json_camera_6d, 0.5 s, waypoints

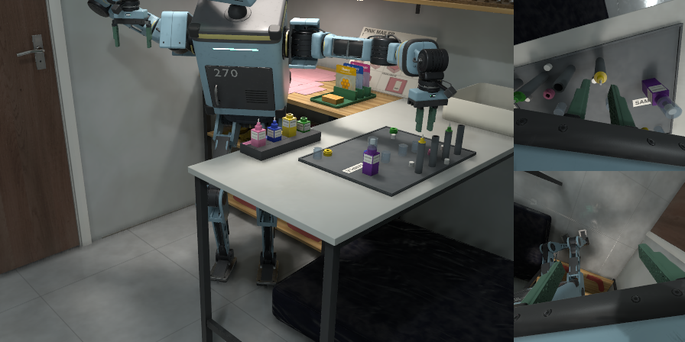R -450 -463 2079, 0 92 39, -99 -6 15, 110. L 519 -136 1771, 0 92 40, -96 10 -24, 28. Base. Camera 736, 0 -92 -40
{"right": {"position": [-0.450, -0.463, 2.079], "rotation": [-0.162, 0.388, -0.907, -0.987, -0.065, 0.148], "gripper": 0.110}, "left": {"position": [0.519, -0.136, 1.771], "rotation": [0.263, 0.384, -0.885, -0.965, 0.100, -0.243], "gripper": 0.028}, "base": [0.000, 0.000, 0.000]}

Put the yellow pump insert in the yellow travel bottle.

{"right": {"position": [-0.450, -0.463, 2.079], "rotation": [-0.162, 0.388, -0.907, -0.987, -0.065, 0.148], "gripper": 0.110}, "left": {"position": [0.516, -0.104, 1.783], "rotation": [0.262, 0.381, -0.887, -0.965, 0.102, -0.241], "gripper": 0.028}, "base": [0.000, 0.000, 0.000]}
